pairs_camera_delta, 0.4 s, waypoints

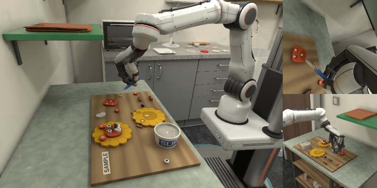R -42 -59 797, 22 70 68, -77 -31 56, 5, tips 25 52 177, 34 80 177, 12 76 177, -15 61 79, -31 59 72. Base. Camera 391, 4 -90 -43

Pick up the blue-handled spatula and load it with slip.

position x=+47 y=+14 z=-2 rotation rx=-11.6 ry=+12.1 rz=+19.3 grip=-5 thumb thumb_x=-5 thumb_y=+39 thumb_z=-18 index index_x=-3 index_y=-13 index_z=-5 middle middle_x=-5 middle_y=-19 middle_z=-10 ring ring_x=+0 ring_y=+0 ring_z=+0 little little_x=+1 little_y=+0 little_z=+0
